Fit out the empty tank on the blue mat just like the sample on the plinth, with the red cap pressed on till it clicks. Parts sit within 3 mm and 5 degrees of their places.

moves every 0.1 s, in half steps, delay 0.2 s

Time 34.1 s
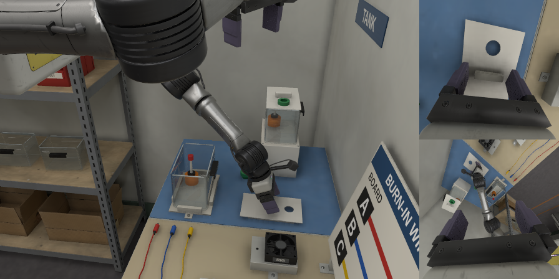C530 R521539416501599515422511438094e485515339 L549678453541591492480500402074e476590498

L500500500500500500460
L500500500500500500460
L500500500500500500490
L500500500500500500490
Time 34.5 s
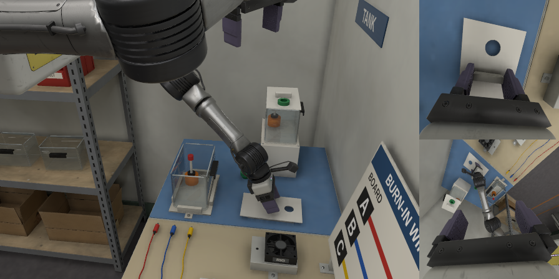C530 R521539416501599515422511438094e485515339 L549679453541591492480500402056e476590497

L500500500500500500490
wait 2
L497470503500506500500
L493438504500514500500
L489424508500526500500
L484428507500536500500e512466581
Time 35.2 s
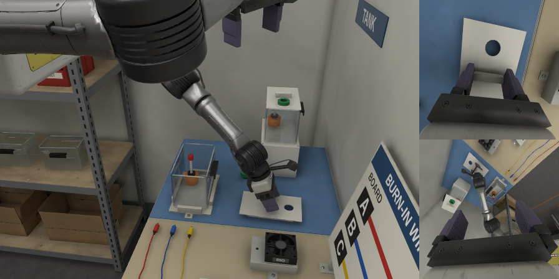C530 R521539416501599515422511438094e485515339 L548675453541591490477500403055e476589499

L482432504500540500500e513460574
L480432505500540500500
L477434508499540501500
L474438508499540501500
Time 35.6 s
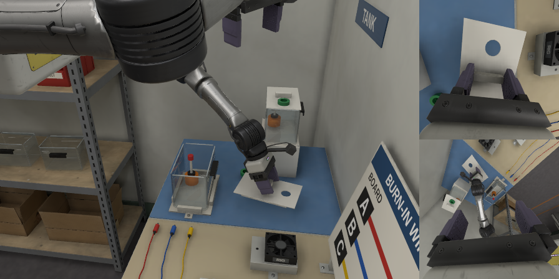C530 R521539416502599515422511438094e485515339 L545660454538591481454501411055e478583516

L470440512500540500500
L463444514500542500500
L456450518499542501500
L449458522499540501500
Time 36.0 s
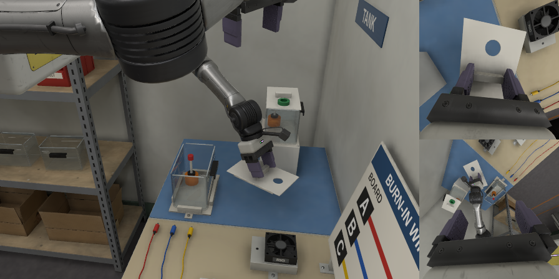C530 R521539416502599515422511438094e485515339 L539648456531591471431501427055e479575528

L446466525500540500500
L440476527500540500500
L437484527500540500500e485468545
L436492529500540500500e485470542
